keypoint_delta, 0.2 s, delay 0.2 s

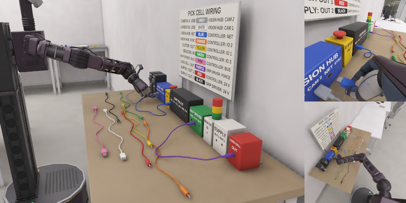R -16 373 1296, 53 82 20, 34 0 -94, 5, tips 14 27 105, 13 51 106, 6 38 52, -9 36 47, -18 35 43. Base. Camera 417, -1 30 95, 100 2 0

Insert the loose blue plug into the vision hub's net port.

R507499503504500495500500505t500516495i502486495m500500500r500499501l500500500 B500500500
